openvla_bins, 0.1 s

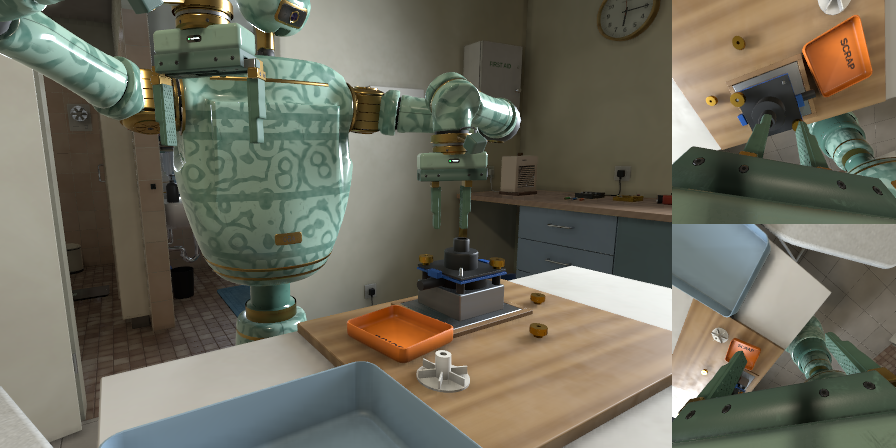R -155 -111 508, 2 99 16, -97 -2 23, 110. L 202 -4 724, 3 99 15, -100 2 7, 36. Base. Camera 309, -2 -99 -17

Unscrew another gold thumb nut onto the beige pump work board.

128 128 128 128 128 128 255 120 135 136 128 143 131 83 128 128 128
